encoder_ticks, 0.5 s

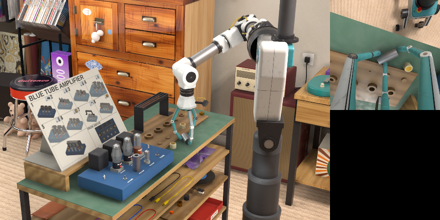R joints 42 85 -73 113 -107 64 158, 322 -394 16, 0 0 -100, 59 81 0, 51, tips 0 -22 200, 43 25 199, -20 12 200. Torso joints 488. Base. Camera 149 1747 992, 12 -92 -37, -99 -13 1
2526,3011,1221,3333,827,2779,3843,51,0,-22,200,43,25,199,-20,12,200,488,0,0,2048

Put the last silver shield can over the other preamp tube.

2539,3024,1237,3376,834,2811,3867,51,0,-23,200,43,25,199,-19,11,200,488,0,0,2048
